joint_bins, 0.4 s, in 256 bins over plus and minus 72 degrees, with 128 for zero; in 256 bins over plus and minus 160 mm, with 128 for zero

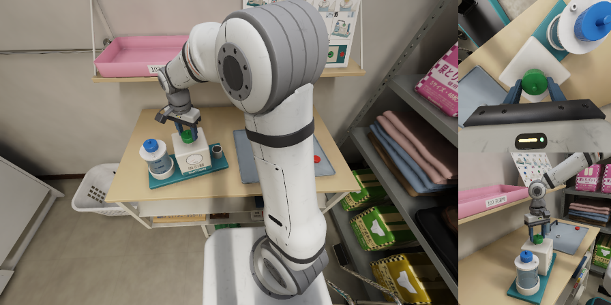R joints -34 19 103 0 57 -119, 477 280 962, 0 1 -100, 45 89 1, 51. Torso joints 418. Camera -1 146 1443, 62 -3 -78, -5 -100 0

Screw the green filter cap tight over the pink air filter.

128 129 128 128 127 149 94 128
